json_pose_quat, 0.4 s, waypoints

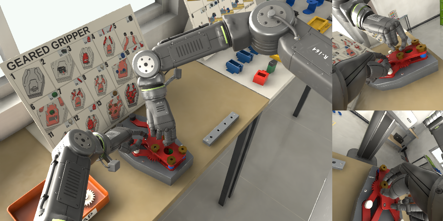R 490 -91 80, 0 -1 -100, -83 55 0, 17, tips 11 24 105, 20 54 105, 5 52 105, -8 34 50, -19 33 45. L 539 -14 54, -21 -28 -94, -21 95 -23, 0, tips 28 -65 79, 24 -93 101, 5 -34 54, -8 -31 50, -19 -31 46. Base. Camera 199 316 701, 40 -56 -72, -80 -59 1
{"right": {"position": [0.490, -0.091, 0.080], "rotation": [0.001, 0.473, -0.881, 0.003], "gripper": 0.017, "thumb": [0.011, 0.024, 0.105], "index": [0.020, 0.054, 0.105], "middle": [0.005, 0.052, 0.105], "ring": [-0.008, 0.034, 0.050], "little": [-0.019, 0.033, 0.045]}, "left": {"position": [0.539, -0.014, 0.054], "rotation": [0.120, 0.093, -0.980, 0.129], "gripper": 0.000, "thumb": [0.028, -0.065, 0.079], "index": [0.024, -0.093, 0.101], "middle": [0.005, -0.034, 0.054], "ring": [-0.008, -0.031, 0.050], "little": [-0.019, -0.031, 0.046]}, "base": [0.000, 0.000, 0.000]}

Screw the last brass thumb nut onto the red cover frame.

{"right": {"position": [0.490, -0.092, 0.076], "rotation": [0.003, 0.344, -0.939, 0.003], "gripper": 0.001, "thumb": [0.013, 0.033, 0.103], "index": [0.019, 0.049, 0.105], "middle": [0.005, 0.050, 0.104], "ring": [-0.009, 0.035, 0.048], "little": [-0.018, 0.035, 0.044]}, "left": {"position": [0.539, -0.016, 0.050], "rotation": [0.119, 0.092, -0.981, 0.119], "thumb": [0.028, -0.066, 0.080], "index": [0.024, -0.092, 0.102], "little": [-0.018, -0.031, 0.046]}}
